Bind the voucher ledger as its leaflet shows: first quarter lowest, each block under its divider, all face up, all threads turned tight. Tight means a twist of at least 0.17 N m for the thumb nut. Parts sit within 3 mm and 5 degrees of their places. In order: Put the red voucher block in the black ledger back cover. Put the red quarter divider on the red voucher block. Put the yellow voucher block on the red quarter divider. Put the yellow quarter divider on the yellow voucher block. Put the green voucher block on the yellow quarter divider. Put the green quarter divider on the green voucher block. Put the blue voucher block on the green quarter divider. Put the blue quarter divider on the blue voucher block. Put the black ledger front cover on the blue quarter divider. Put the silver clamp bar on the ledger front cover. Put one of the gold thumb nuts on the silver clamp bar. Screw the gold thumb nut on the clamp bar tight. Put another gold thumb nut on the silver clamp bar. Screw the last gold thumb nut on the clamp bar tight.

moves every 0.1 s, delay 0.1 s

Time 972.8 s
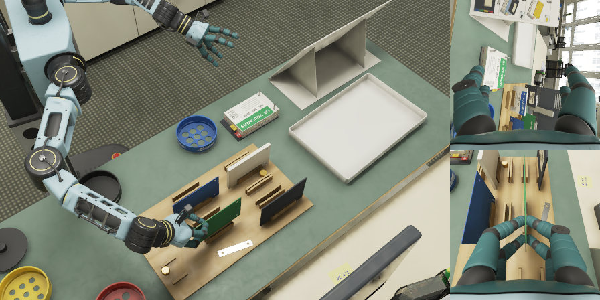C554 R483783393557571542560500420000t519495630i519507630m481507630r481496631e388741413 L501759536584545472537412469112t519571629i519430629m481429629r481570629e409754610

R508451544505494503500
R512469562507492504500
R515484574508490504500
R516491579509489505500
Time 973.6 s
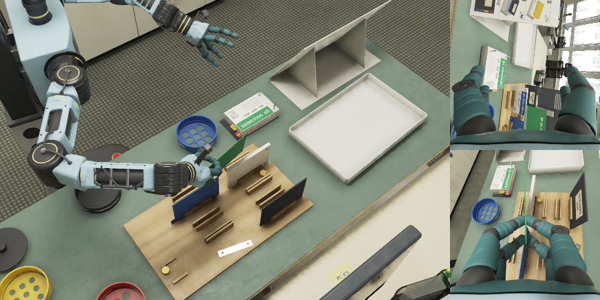C554 R493766438538568563574518435000t519495630i519507630m481507630r481496631e396737413 L501759536584545472537412469112t519571629i519430629m481429629r481570629e409754610

R515494581509489505500
R516494580509489505500
R516494581509489505500
R516494580509490505500
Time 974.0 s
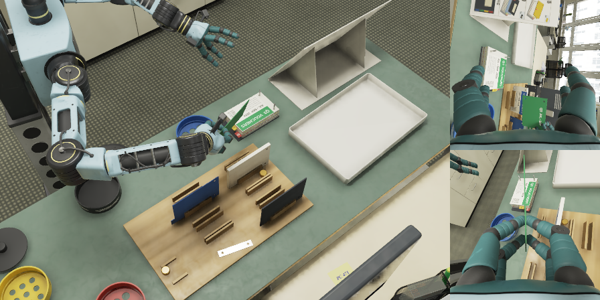C554 R499764465525563573580529447000t519495630i519507630m481507630r481496631e409738415 L501759536584545472537412469112t519571629i519430629m481429629r481570629e409754610

R516494581509490505500
R516494581509490505500
R516494581508489505500
R515493579508490505500
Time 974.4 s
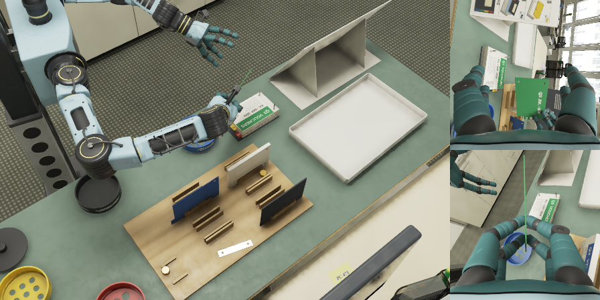C554 R505762492512557581583539461000t519495630i519507630m481507630r481496631e426740422 L501759536584545472537412469112t519571629i519430629m481429629r481570629e409754610

R513494569507491504500
R510495555506494503500
R505497535504496501500e521501519
hold
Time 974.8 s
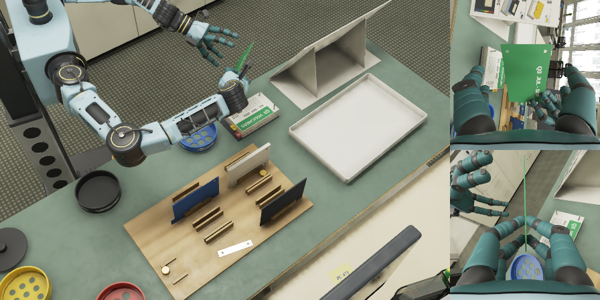C554 R509761511502552585584545471000t519495630i519507630m481507630r481496631e439742432 L502759536584545472537412469112t519571629i519430629m481429629r481570629e409754610

hold
hold
hold
hold
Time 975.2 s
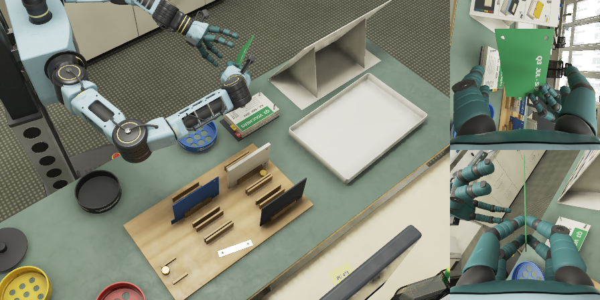C554 R509760513501551586585545472000t519495630i519507630m481507630r481496631e440742433 L501759536584545472537412469112t519571629i519430629m481429629r481570629e409754610

hold
hold
B502502495
B505505485
B509508472
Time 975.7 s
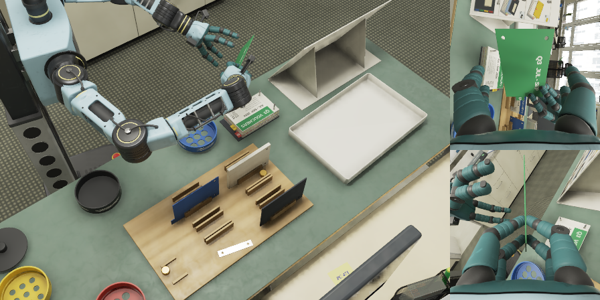C554 R509760511503551586584545470000t519495630i519507630m481507630r481496631e439742432 L502759534584545470536412468112t519571629i519430629m481429629r481570629e411754610

B514512461
B518515452
B521518443
B523519435
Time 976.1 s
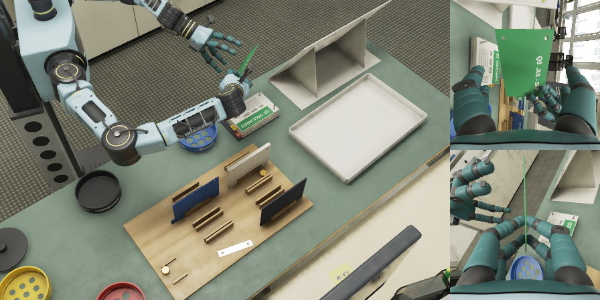C554 R510760501512551585580545461000t519495630i519507630m481507630r481496631e429742430 L505759525580545461532412464112t519571629i519430629m481429629r481570629e425754609

B525521427
B528523423
R499499500t500524484i500462468m500462469 B529524419
B530524418
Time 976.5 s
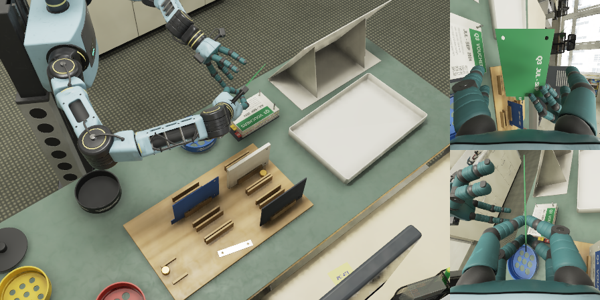C554 R507760477533551580569545443000t519495630i519507630m481507630r481496631e413742428 L507759502568545443523412458112t519571629i519430629m481429629r481570629e448754604

B530524418
R499499500501500500500 B529524420
R499499501 B528523422
B526521427
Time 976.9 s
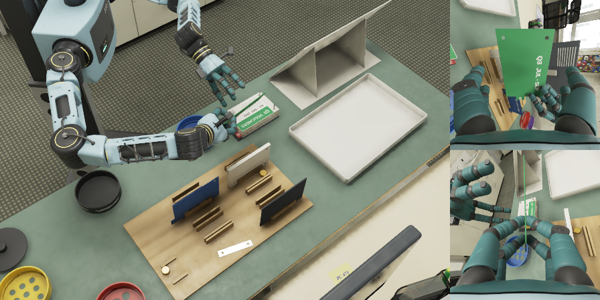C554 R499760456550551570554545429000t519495630i519506630m481507630r481496631e396742430 L505759480553545429512412453112t519571629i519430629m481429629r481570629e471754593

B523519434
B520517443
B517515452
B514512461
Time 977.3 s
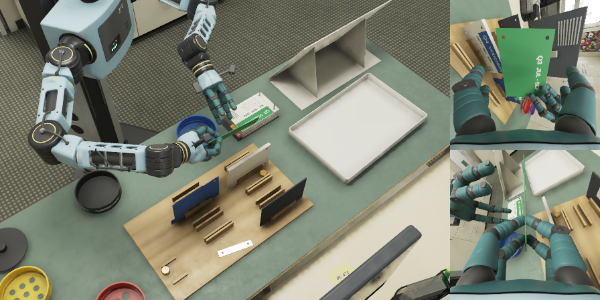C554 R490760443561550562542546422000t519495630i519506630m481507630r481496631e383742434 L500759466541545421505412452112t519571629i519430629m481429629r481570629e486753582

B510509472
B506505484
hold
hold
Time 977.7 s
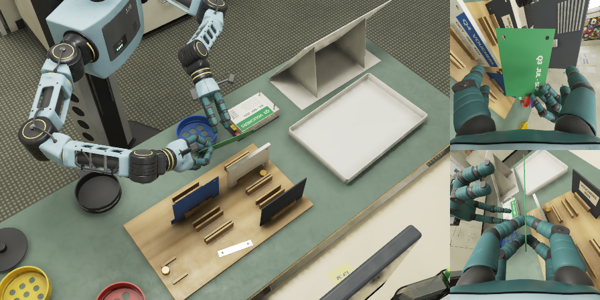C554 R486760438565550557536546419000t519495630i519506630m481507630r481496631e380742436 L498759459536545418502412452112t519571629i519430629m481429629r481570629e490753578

hold
hold
hold
L503503495
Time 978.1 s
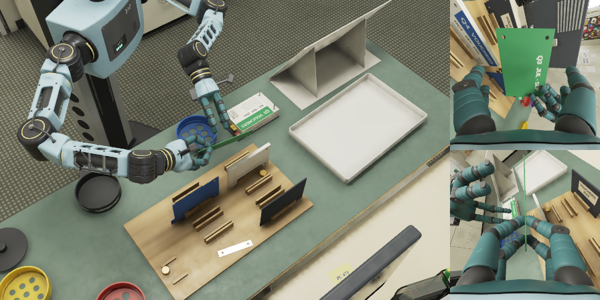C554 R486760438565550557536546419000t519495630i519506630m481507630r481496631e380742436 L497759460536545418502412452112t519571629i519430629m481429629r481570629e490754578

L507508487501499499500
L510512478
L512514474501498498500
L511513477
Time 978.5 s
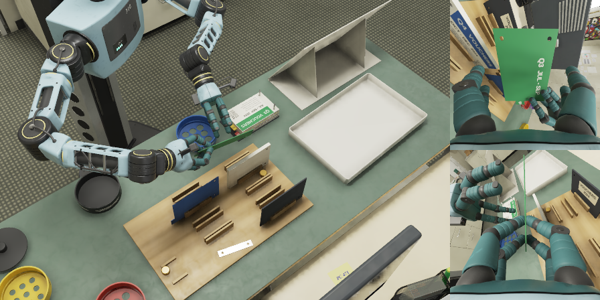C554 R486760438565550557536546419000t519495630i519506630m481507630r481496631e380742436 L500762454537546419501413451112t519571629i519430629m481429629r481570629e487753572

L509510483
L505506492
L502502497499500500500t500493502i500506502m500507502r500495502
Lt500487502i500512502m500513502r500489502
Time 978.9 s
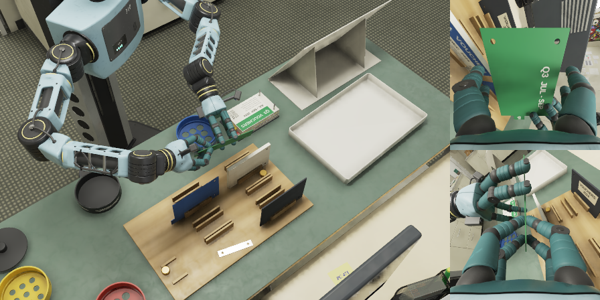C554 R486760438565550557536546419000t519495630i519506630m481507630r481496631e380742436 L503765448538546420501413451112t519570629i519430629m481430629r481570629e484753568

hold
Lm500507501r500492501
Lt500496501i500506502m500506502r500493502
Lt500488503i500519504m500519504r500481504
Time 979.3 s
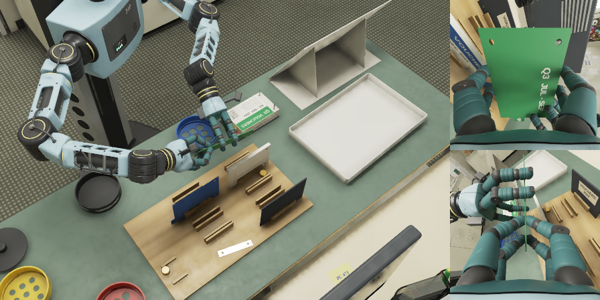C554 R486760438565550557536546419000t519495630i519506630m481507630r481496631e380742436 L503765448538546420501413451101t519558631i519441631m481441632r481559631e483753568

Lt500483503i500527504m500527504r500474504
Lt500485503i500522504m500523504r500478504
R498498501t500518489i500469477m500469478r500531477 Lt500487502i500521503m500521503r500480503
R493494496t500506497i500488494m500488494r500512494
R487489490t500499500i500501500m500501500r500499500 Lt500485503i500524503m500524503r500477503
R477481481t500497500i500503500m500503500r500497500 L500500502
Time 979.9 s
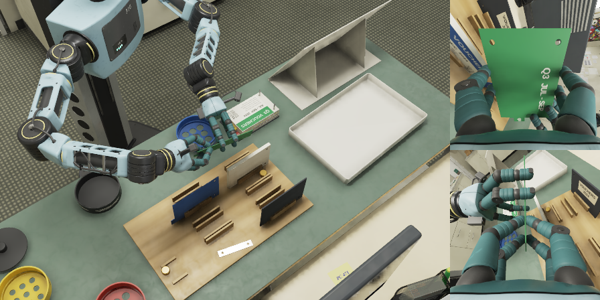C554 R485759437565551557536546419000t519494630i519508631m481508631r481494631e379741436 L502765448538545419501413451100t519558631i519442632m481442632r481559632e483753568

R471477474499500500500t500500499i500500499m500500499r500500499 L502502505501499500500
R482486482495497499500t500498500i500502500m500502500r500497500 L503504514505498503500t500482503i500526503m500526503r500473503
R500502494489494498500t500488501i500511500m500511500r500486500 L506509527510496507500t500480502i500529502m500529502r500470502
R524522512483491497500t500487501 L512516544516494513500t500479502i500531502m500531502r500469502
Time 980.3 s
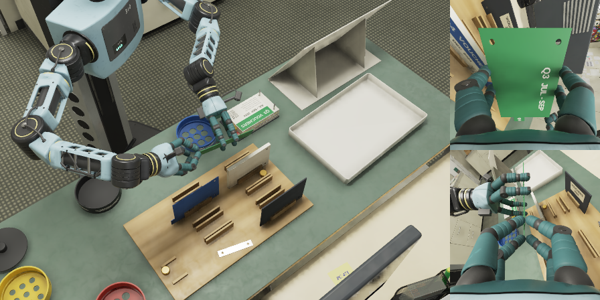C554 R478755430564552556539541418005t519490630i519511631m481512631r481490631e377740436 L504767451538550423505415447100t519558632i519442632m481442632r481558632e485753570

R540536523479489496500i500509500m500509500 L516522556521492517500
R549543531477488496500r500495500 L517525564525490519500t500481502r500471502
R551546532476488496500t500498500 L517526567526490520500t500482502i500529502m500529502r500472502
R549547531477488496500i500502500e543507506 L517526568527489520500i500528503m500528503r500473503
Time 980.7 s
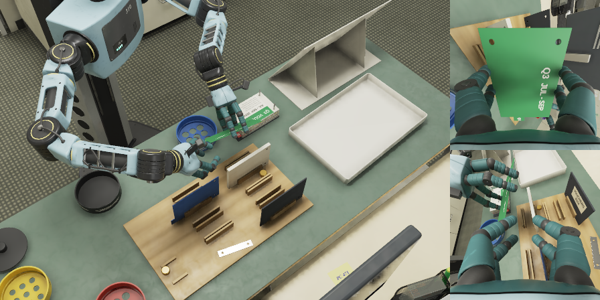C554 R496771439558565549553515417024t519480631i519520631m481520631r481479631e389743436 L511777474532578446529438428100t519557631i519442632m481442632r481558632e490752578

R545547529479489496500e541508508 L517526568527489521500t500483503i500526503m500526503r500475503
R532542521485493496500e528509507 L518527567528489521500t500484503r500476503
R517535513e516509504 L518527567527490521500i500525503m500525503
R505522505 L518527567527490521500t500483503i500527503m500527503r500475503
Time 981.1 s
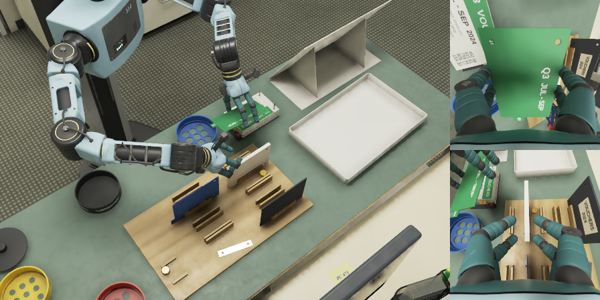C554 R506783445556571543560501420026t519479631i519521631m481521631r481479631e400745438 L516785494518594472548467419100t519558632i519441632m481442632r481558632e493751583

L517528564526490520500t500481502i500530502m500529502r500472502
R499502501499500500500 L513528550521492515500t500480502i500531502m500531502r500470502
L508529533514495510500t500479502i500532502m500532502r500469502
L503525517t500480502m500531502r500470502
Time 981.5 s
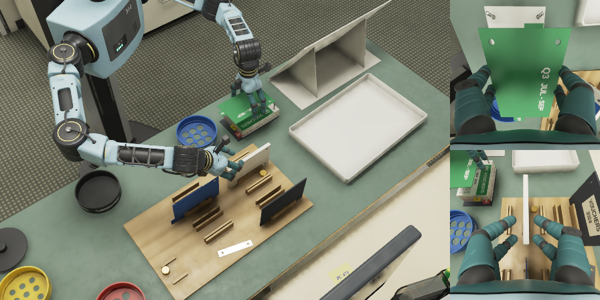C554 R506786445556571543560500420026t519479631i519521631m481521631r481479631e400746438 L521795512501600497559497419100t519557632i519441632m481442632r481558632e494752585

L501519508t500481502i500530502m500530502r500472502
L500511503
L499506502t500482503i500528503m500528503r500474503
hold
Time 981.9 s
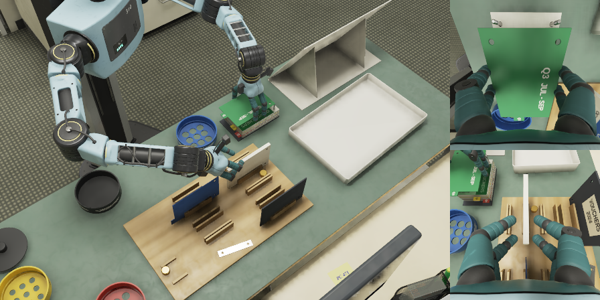C554 R506786445556571543560500420026t519479631i519521631m481521631r481479631e400746438 L522801514500600500559500419100t519557632i519441632m481442632r481558632e494754585

Lt500483503i500527503m500526503r500475503
Lt500482502i500528502m500528502r500473502
Lt500480502i500531502m500531502r500471502
Lt500479502i500532502m500532502r500470502
hold
R500502501 L502500503t500481502i500530502m500530502r500472502
R500507501 L506500505m500529502
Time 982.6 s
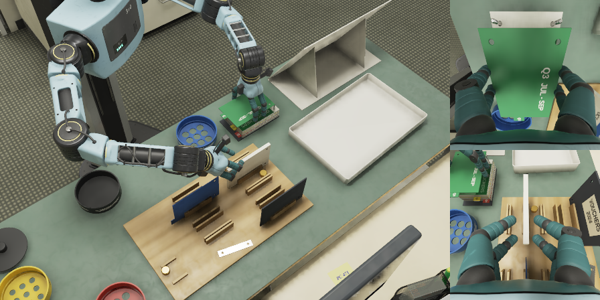C554 R506787445556571543560500420026t519479631i519521631m481521631r481479631e400746438 L522801514500600500559500419100t519557632i519441632m481442632r481558632e494754585

R501514501 L510500508t500482502i500529502m500528502r500473502
R500520500 L513501510i500528503r500474503
R500521500t500504500i500496500m500496500r500505500 L511502509t500483503i500527503m500527503r500475503
R499520501 L506505506
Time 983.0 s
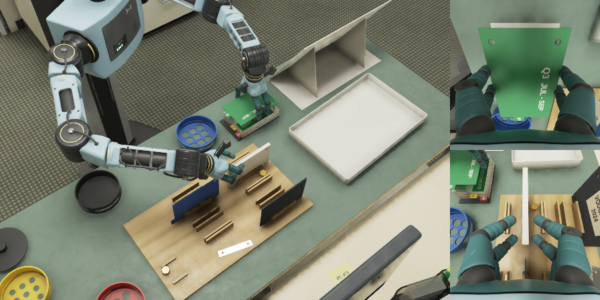C554 R507793445556571543560500420023t519481631i519520631m481519631r481481631e401749438 L526802516500600500559500419100t519558632i519441632m481442632r481558632e494754586

R499513501t500504500m500496500 L501508502i500526503m500526503r500476503
R499507502t500504500i500496500m500496500r500505500 L498510501t500481502i500528502m500528502r500474502
Rt500504500i500496500m500496500r500505500 L498512501t500480502i500531502m500530502r500471502
Rt500504500m500496500 L499514501t500479502i500532502m500531502r500470502
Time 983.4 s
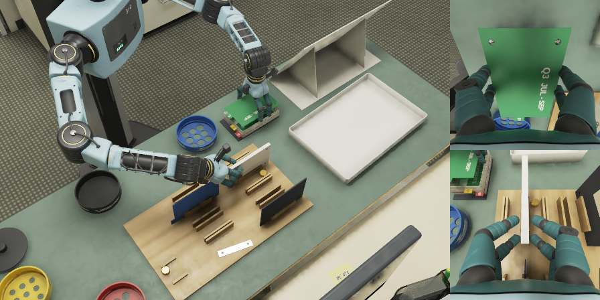C554 R506796445556571543560500420014t519485631i519516631m481515631r481486631e401750439 L526805516500600500559500419100t519557632i519441632m481442632r481558632e494755586

Rt500504500i500496500m500496500r500505500 L499514502t500480502i500531502r500471502
R499499501t500504500i500496500m500496500r500505500 L500512502t500481502i500530502m500529502r500472502
Rt500504500m500501500r500499500 L500509502t500490502i500515503m500515503r500486503
Rt500504498i500493497m500492497r500508496 L500506501500501500500t500500501i500500501m500499500r500499500
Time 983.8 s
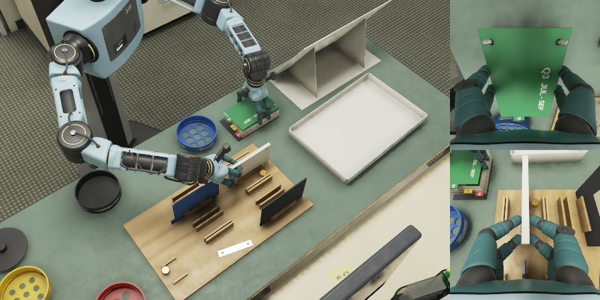C554 R506796445556571543560500420008t519489631i519513631m481514631r481488631e401750439 L526809517500600500559500419101t519558631i519441632m481441632r481558632e493757586

Rt500515492i500476488m500475487r500525486 Lt500502500i500498500m500498500r500502500
Rt500524485i500464475m500462474r500537474 L499501501500500500500t500504500i500497500m500496500r500504500
R499495501t500526483i500461471m500461470r500539470 L499497502t500510498i500492498m500491498r500510498
R499488501t500525484 L499492502t500510498i500490497m500491497r500509498
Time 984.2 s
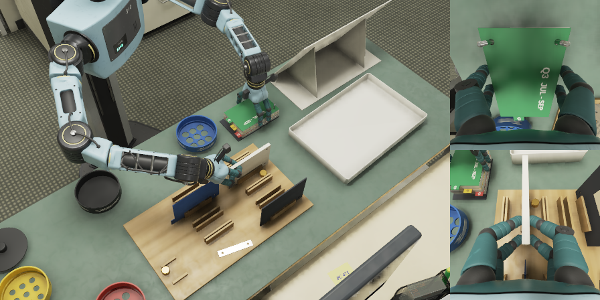C554 R506796445556571542560500420004t519491629i519511630m481511630r481491630e401750439 L526810516500600501559501419111t519563631i519436631m481436631r481563631e493757586

R499475501 L499484502i500494498m500495498
R499459502t500524485 L499476501t500502499i500498499
R492447499505503500500 L497465497498501499500t500501499i500499499m500499499r500502499
R480442494514508502500 L493455490494502496500
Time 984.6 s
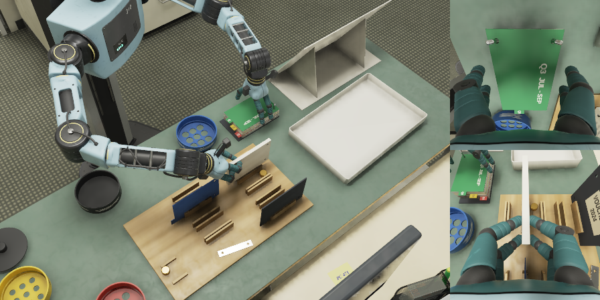C554 R505783444557570543559502419004t519491629i519511630m481511630r481491630e400746438 L526801516501600499559499419112t519570629i519430629m481431629r481570629e494754586

R466444488523513504500e470487493 L487451479489504492500r500501499
R455447484531516505500e460489493 L479454465483507488500e502494503
R453453484532516505500 L474459454478509484500
R457462486529514505500 L471464448475510483500
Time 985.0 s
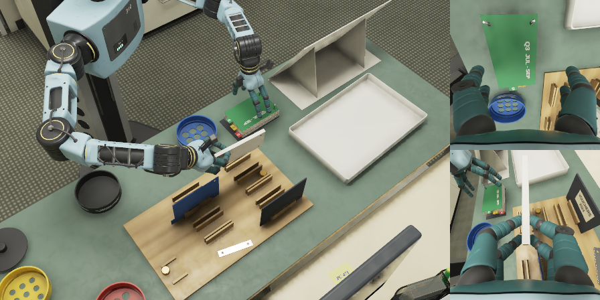C554 R493767440562559552545528415004t519491629i519511630m481511630r481491630e387742436 L521788505512598483552479417112t519571629i519429628m481430629r481570629e495751587

R470473491521510504500 L471465447474510482500
R483485496512506502500 L471466447474510482500
L471466446473511482500
L471466446473511482500
